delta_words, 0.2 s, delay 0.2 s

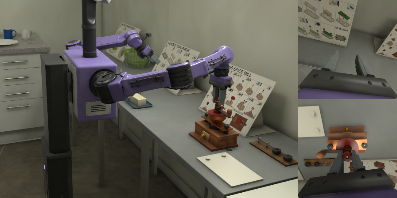R 336 588 1731, 0 100 0, -55 0 83, 29. L 55 546 2308, 65 67 36, 48 0 -87, 52. Base. Camera 784, 1 32 95, 100 -3 0

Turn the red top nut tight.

R right 1 near 1 tipaway 0 open 10 L right 0 B500500500
